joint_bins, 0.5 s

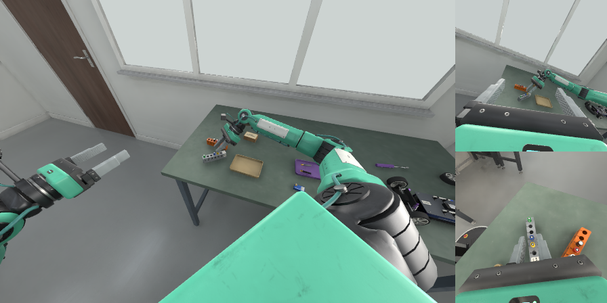R joints 39 58 -39 91 -76 69 -61, 614 -329 876, 18 69 -70, 97 -25 0, 24. L joints 37 37 -31 131 -112 42 13, 522 41 1130, 44 -90 -7, -87 -44 22, 110. Torso joints 610. Camera 122 -48 1404, 59 -41 -70, -57 -82 0

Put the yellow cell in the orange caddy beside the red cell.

126 127 127 126 128 127 125 56 128 128 128 128 128 128 128 255 128
